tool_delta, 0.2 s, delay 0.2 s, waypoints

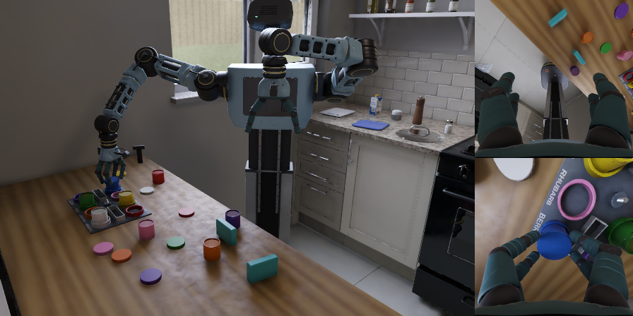R -500 582 1327, -3 100 1, -39 -1 -92, 42, tips 20 -27 129, 19 31 130, -19 35 131, -19 -32 131. L 95 269 957, 0 100 0, -99 0 11, 112, tips 19 66 131, 19 -66 131, -19 -66 131, -19 66 131. Base. Camera 648, 0 35 94, 100 0 0

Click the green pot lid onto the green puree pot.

R598551466500500500527t499485502i500512501m500508500r500489500 L500499500500500500500 B500500500
